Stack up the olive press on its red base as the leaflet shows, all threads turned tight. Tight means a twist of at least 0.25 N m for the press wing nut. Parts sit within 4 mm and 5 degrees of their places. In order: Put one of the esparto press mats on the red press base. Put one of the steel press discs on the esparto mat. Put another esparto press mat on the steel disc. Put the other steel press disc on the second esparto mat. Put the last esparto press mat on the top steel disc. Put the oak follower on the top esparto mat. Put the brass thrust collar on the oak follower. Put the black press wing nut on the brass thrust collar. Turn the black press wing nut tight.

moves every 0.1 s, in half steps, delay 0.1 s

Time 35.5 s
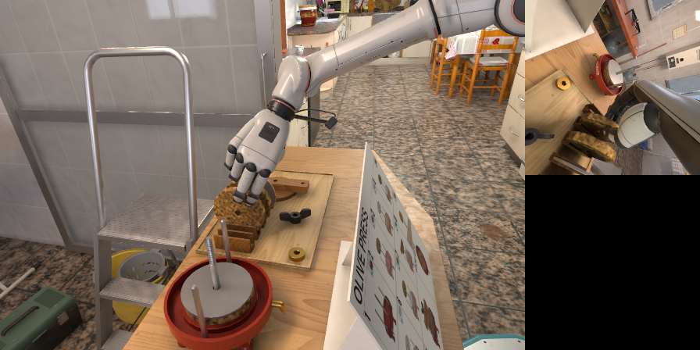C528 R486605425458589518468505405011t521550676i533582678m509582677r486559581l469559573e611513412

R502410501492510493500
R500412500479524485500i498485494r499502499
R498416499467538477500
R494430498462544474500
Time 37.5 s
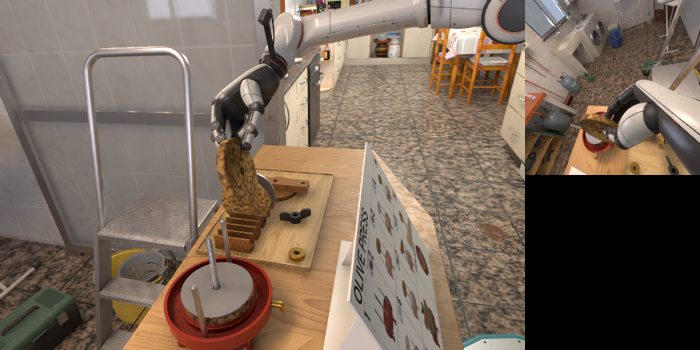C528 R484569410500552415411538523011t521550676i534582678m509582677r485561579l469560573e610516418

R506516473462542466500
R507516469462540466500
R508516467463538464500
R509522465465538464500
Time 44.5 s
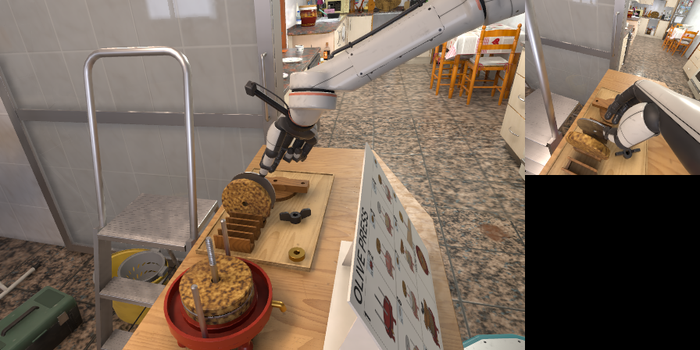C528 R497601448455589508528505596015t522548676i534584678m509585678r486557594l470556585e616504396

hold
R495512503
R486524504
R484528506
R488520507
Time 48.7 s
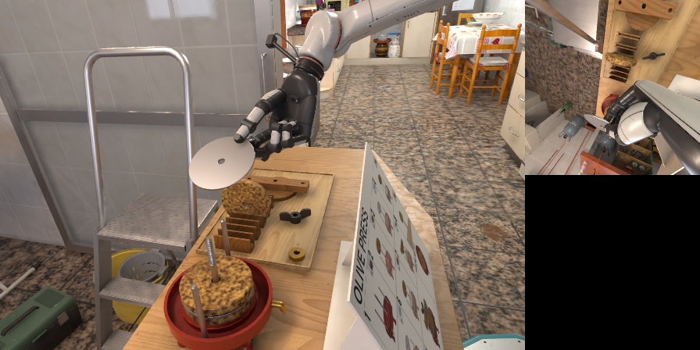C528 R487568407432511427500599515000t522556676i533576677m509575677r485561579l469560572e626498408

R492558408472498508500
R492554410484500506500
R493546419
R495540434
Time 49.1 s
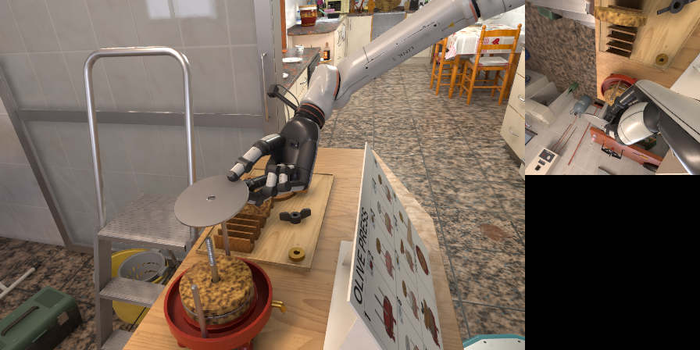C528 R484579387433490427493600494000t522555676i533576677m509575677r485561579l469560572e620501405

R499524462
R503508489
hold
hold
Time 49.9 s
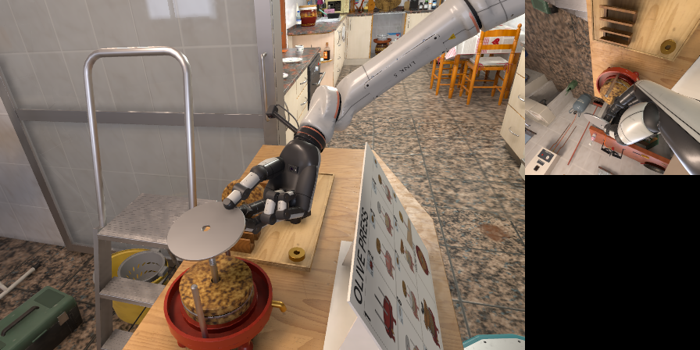C528 R483585377433490427493600493000t522555676i533576677m509576677r485561579l469560572e618503402

R503522505
R503528505
R501524502
R504522501
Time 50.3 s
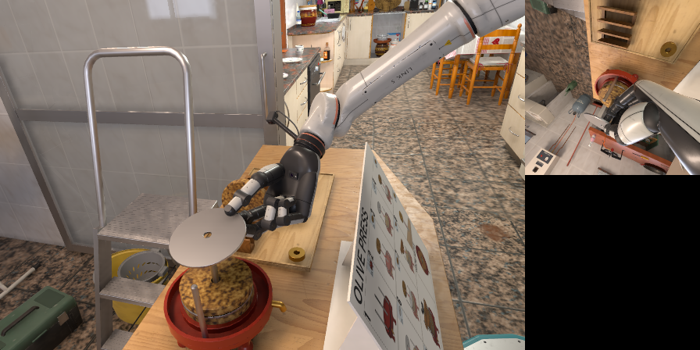C528 R483589378433490427493600493000t522555676i533575677m509576677r485561579l469560572e616505403

R504518501
R504510501
hold
hold
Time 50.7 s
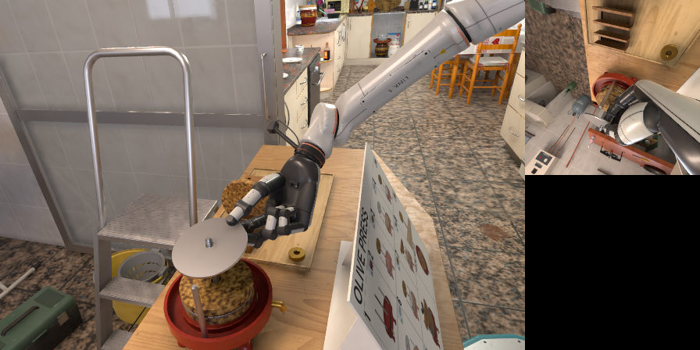C528 R483594378433490427493600493000t522555676i533575677m509576677r485561579l469560572e614506403

hold
R502496501
R502498501502500499500t501516494i499493497m499494497
R501500498509500492500t501500500i500499500m500499500
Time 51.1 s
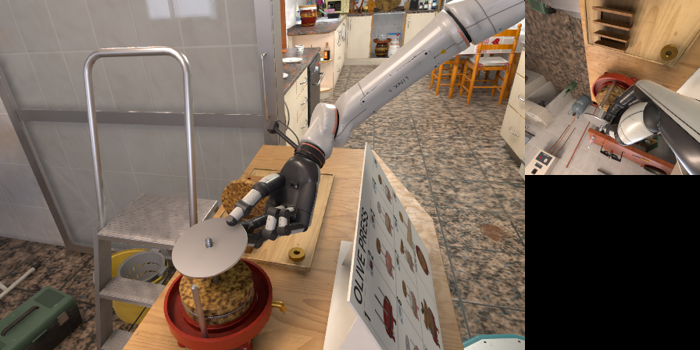C528 R483594378433491427494600493000t522555676i533575677m509576677r485561579l469560572e614506403

R499502496515500486500t500499500i500501500m500501500
R500504494520500481500t500499500i499502500m500502500
R498508491523500478500t500500499i500502500m500502500
R497508491526500477500t500499499i500503500m500503500
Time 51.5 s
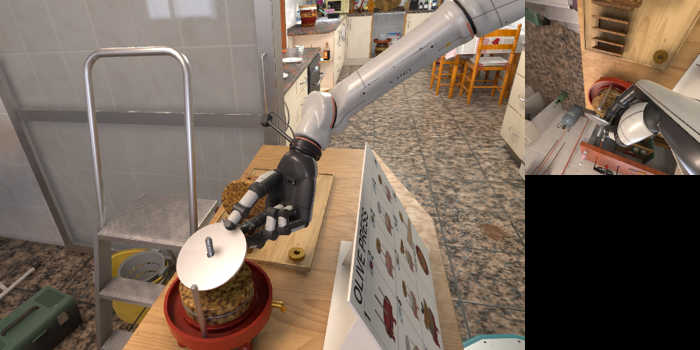C528 R483596377433508426506600506004t522552677i533578677m509578677r485561579l469560572e615505401

R496508493526500477500t500492500i500509500m500510500r500497504l501498504
R496510493526500477500t499491500i500514500m500514500r500498504l500498504
R496512493526500477500i500513500m500514501r500497509l501497508
R496512493525500478500i500509500m500509501r500500506l501499505
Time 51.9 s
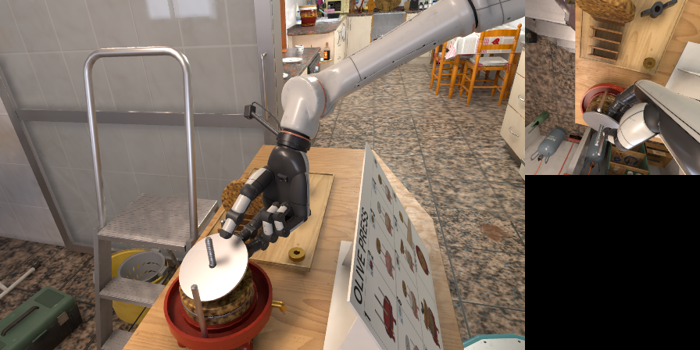C528 R482600376437534430523594525024t521545676i534590678m509590677r485559583l469557576e614506397

R496512493526500477500t500499501m499504500r500499504l501500504
R496512493526500477500i500499500m499500500r500500503l501500502
R499512498522502482500i500497500m500497500r500500503l500500502
R504510501516502488500i500495500m500495500r500500503l500500502
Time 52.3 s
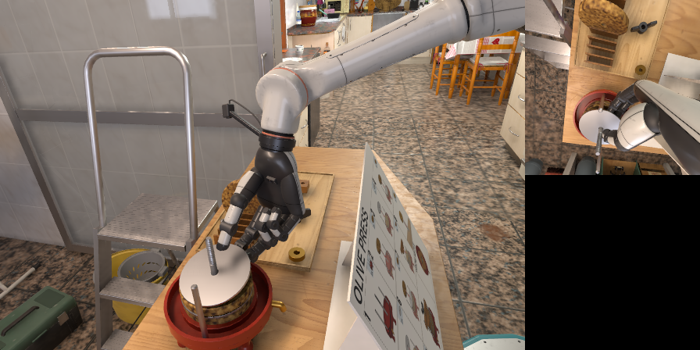C528 R481604375445557439538582542033t521543677i534597678m508597678r486558590l469556581e608511392

R510506509511500493500i500494499m500494499r500500503l500500502
R515504513i500494500m500494499r500499502
R519504518501500498500i499495500l501499501
R519504518i499496500m500496499l501499501
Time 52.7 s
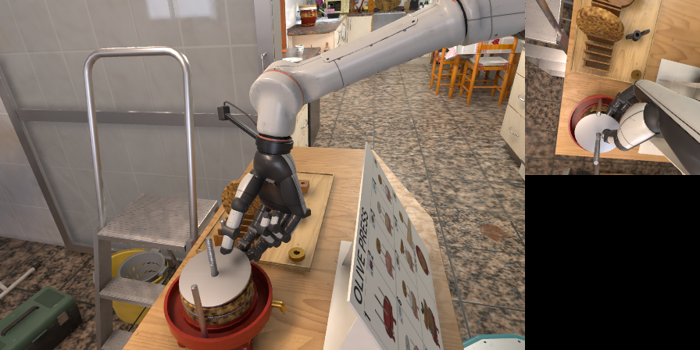C528 R483606377447563443542578547028t521543677i534592678m509592678r486557593l469556584e606513391

R515502513i499496499
Ri500498499
Ri501501500m500501500
hold
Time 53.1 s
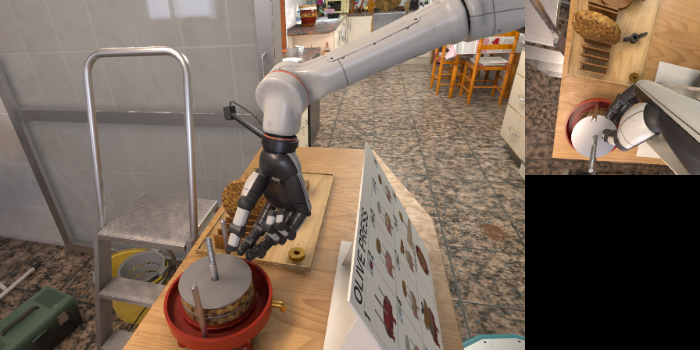C528 R485607379447563443542578547024t521543677i533588677m509589677r486557594l470555584e608511392

R503498503
Ri500501500
hold
R503498503
hold
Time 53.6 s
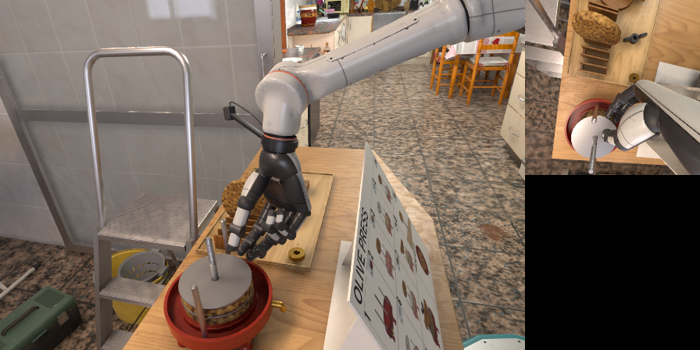C528 R485607380447563443543578547026t521543677i534590678m509590677r486557594l470555584e608512392

hold
hold
R513478519511498499500
R524458539521496498500
R528446552530494499500i500499500
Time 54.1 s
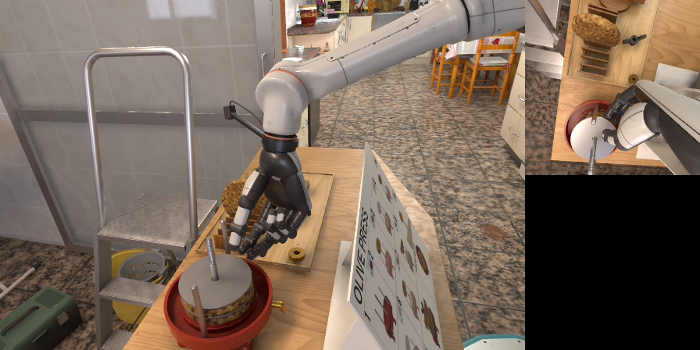C528 R486606381448565445543576549026t521543677i534590678m509590677r486557594l470555584e609511392

R527452563534494498500
R524460566535494496500
R521464569537494496500m500499500
R518470570537492496500
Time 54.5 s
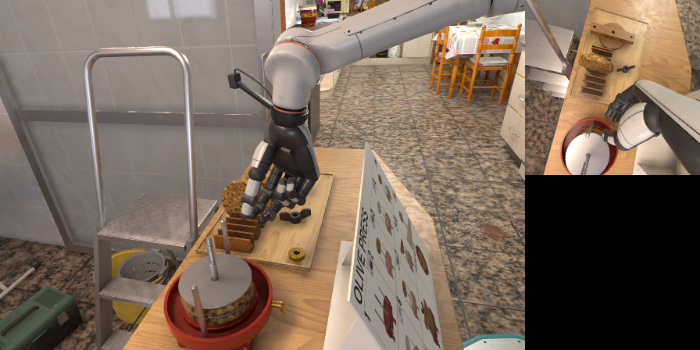C528 R492597395452577458541562567025t521543677i534589678m509590677r486557594l470555584e614505391

R516474570537494496500
R513482569537494496500
R511486568537494496500
R508494569537494496500
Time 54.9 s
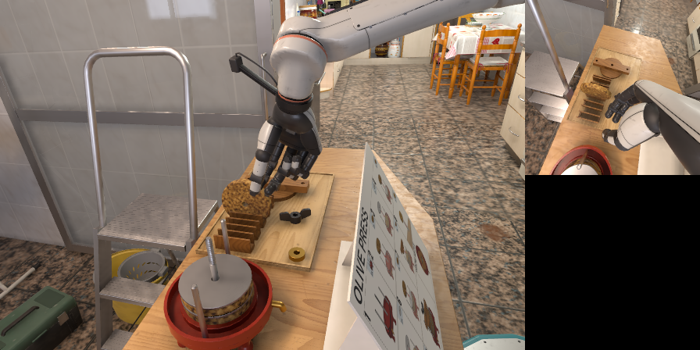C528 R495592411456587478537541583025t521543677i534589678m509589677r486557594l470555584e617503391

R504502568536494498500
R500516569536494498500
R493526565536494498500
R488538553532496499500
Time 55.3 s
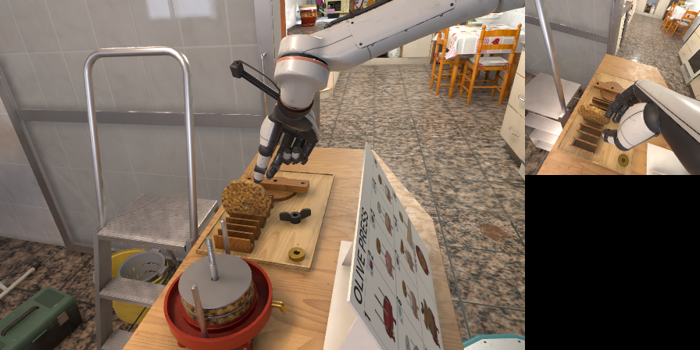C528 R496593427459591498533517593025t521543677i534589678m509589677r486557594l470555584e616503391

R486540538523498499500
R492526520513500500500
hold
hold
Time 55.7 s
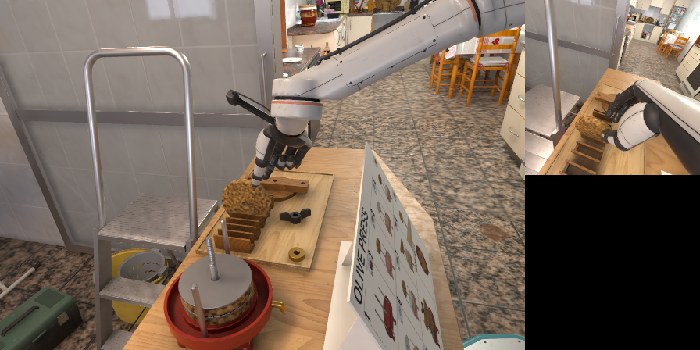C528 R493601437460591512530501595025t521543677i534589678m509589677r486557594l470555584e610509391

R504496501502500501500
hold
hold
hold
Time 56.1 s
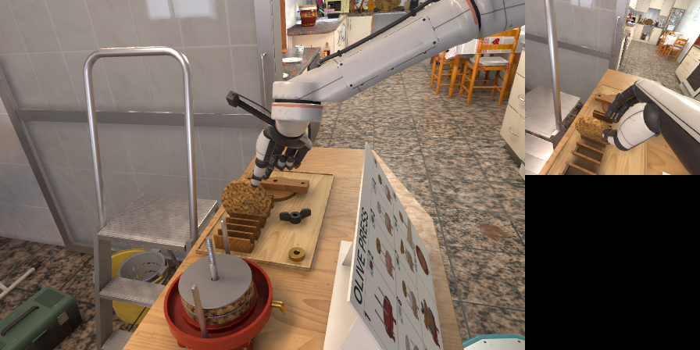C528 R493601437460591513530500595025t521543677i534589678m509589677r486557594l470555584e610509391

hold
R502498499
hold
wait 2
R494512505
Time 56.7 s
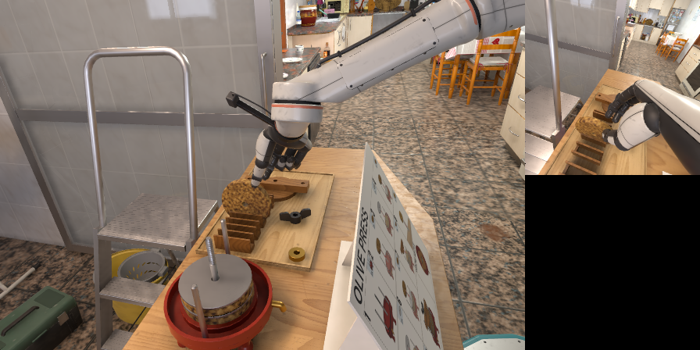C528 R493601436460591513530500595025t521543677i534589678m509589677r486557594l470555584e610509391

R488528507
R485532508
R488526507
R493514504
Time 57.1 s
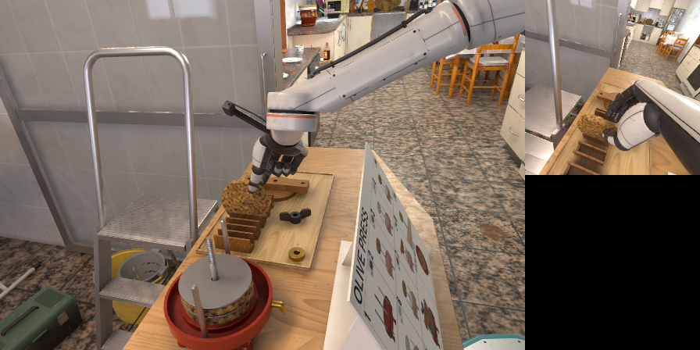C528 R490606437460591513531500595025t521543677i534589678m509589677r486557594l470555584e607512391

hold
hold
hold
Rt500506499i500496500m500496500
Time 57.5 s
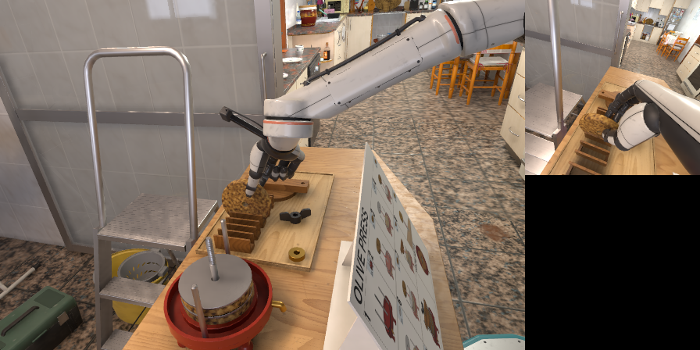C528 R489608438460591513530500595025t521543677i534589678m509589677r486557594l470555584e606514391

R502500501
Rt500506500i500495500m500496500
R502500501t500504500i500495500m500496500
R501500502t500503499i499498499m500499499
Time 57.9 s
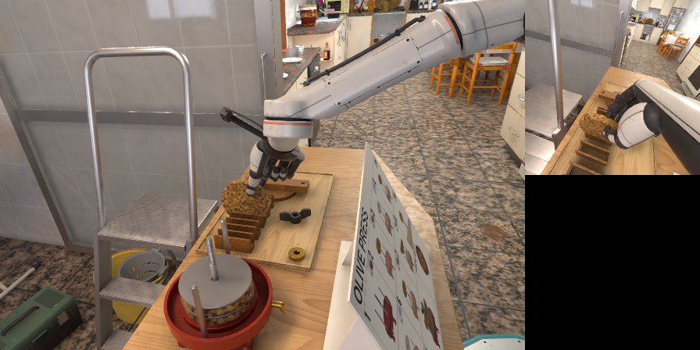C528 R489608438460591513530500595016t521548677i534585678m509586678r486557594l470555584e606514391

R501502502t502515494i498493497m500494497r500500497l501501497
Rt503527489i498489495m499489494r500500496l501501496
Rt503529488i498486495m499487494r500500496
Rt503528489r500500496l501501496
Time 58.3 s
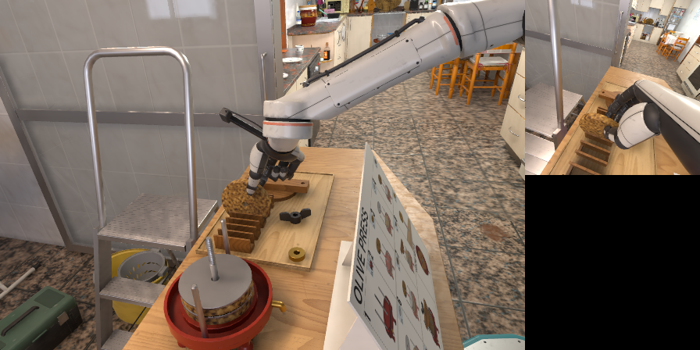C528 R489608438460591513530500595011t521551675i534584677m509584676r486557590l470556581e605515392

Rt503527490r500500496
R502494501r500501496l501501497
R504468501r500501496l500501497
R504438501
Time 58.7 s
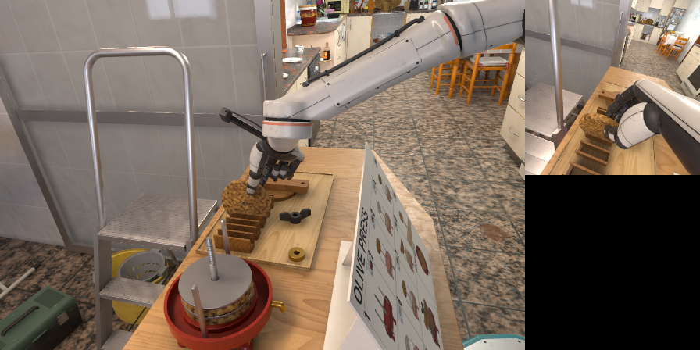C528 R489608438460591513530500595011t521552675i534584677m508584676r486558586l470557577e605515392

R504414501495500503500i497486495r500501496l500501497
R504406499488500505500
R504404495470500510500r500501497l500501497
R505412485452500515500t503526490r499502498
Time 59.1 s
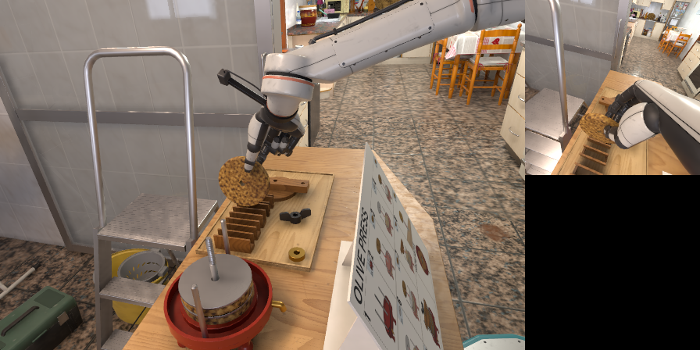C528 R489590437458590507530507595011t521552675i533584677m508584676r486558582l470559574e610509392

R502426473442498518500
R501448463442498518500
R499464454440498517500r500502499
R501478448442498518500
